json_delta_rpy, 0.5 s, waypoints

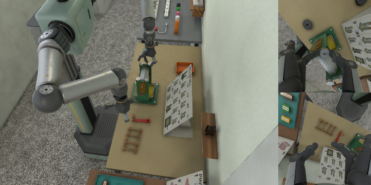R 392 -369 326, 0 0 -100, -46 89 0, 36, tips 0 -28 145, 23 102 129, 0 26 147, -23 102 129. L 462 123 252, 0 0 -100, 83 -55 0, 20, tips 0 20 144, 23 -85 143, 0 -18 146, -23 -82 144. Base. Camera 606 -939 1277, -13 61 -78, 99 16 -5

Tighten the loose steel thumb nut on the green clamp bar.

{"right": {"position": {"x": -0.1, "y": -0.3, "z": -0.1}, "thumb": {"thumb_x": 0.0, "thumb_y": -0.1, "thumb_z": -0.7}, "index": {"index_x": 0.0, "index_y": -0.1, "index_z": 0.1}, "middle": {"middle_x": 0.0, "middle_y": 0.0, "middle_z": -0.6}, "ring": {"ring_x": 0.0, "ring_y": -0.1, "ring_z": 0.3}}, "left": {"position": {"x": -0.7, "y": -0.6, "z": 0.4}, "rotation": {"roll": 0.3, "pitch": -0.1, "yaw": -62.5}, "grip": 0.04, "thumb": {"thumb_x": 0.0, "thumb_y": -13.9, "thumb_z": -5.2}, "index": {"index_x": 0.0, "index_y": 0.1, "index_z": 0.1}, "middle": {"middle_x": 0.0, "middle_y": 20.0, "middle_z": -8.6}, "ring": {"ring_x": 0.0, "ring_y": 0.4, "ring_z": 0.2}}}
